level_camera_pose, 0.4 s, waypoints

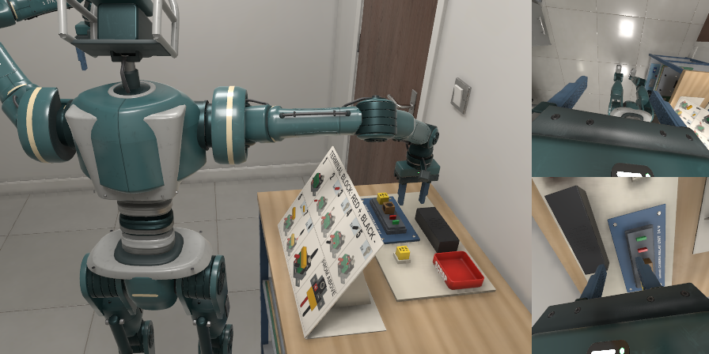R 416 781 1127, 1 100 1, -99 1 -13, 52. L -465 455 1336, 0 100 0, 100 0 -2, 110. Base. Camera 887, 0 53 85, 100 0 0
R604695532501600501401501487052 L384614584500600500600500498110 B500500500

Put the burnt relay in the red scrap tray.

R592695539500600501401500487052
